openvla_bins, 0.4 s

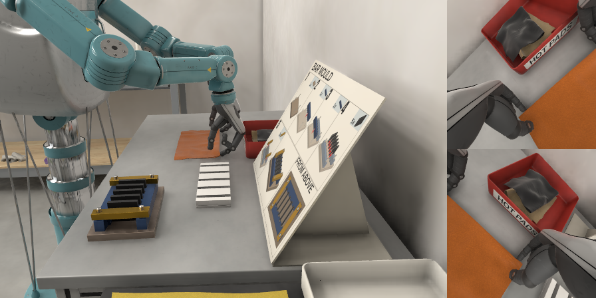R -16 0 1068, -50 82 28, 87 46 18, 12, tips 15 27 124, 16 65 125, 6 44 74. L -19 -75 1277, -50 82 28, -87 -46 -19, 13, tips 15 -27 124, 15 -65 124, 7 -44 74. Base. Camera 383, -3 -94 -34

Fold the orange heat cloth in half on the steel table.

128 126 128 128 128 128 36 128 128 128 127 129 128 128 128 128 128 126 128 128 130 129 38 128 128 128 128 128 129 128 128 128 128 128 128
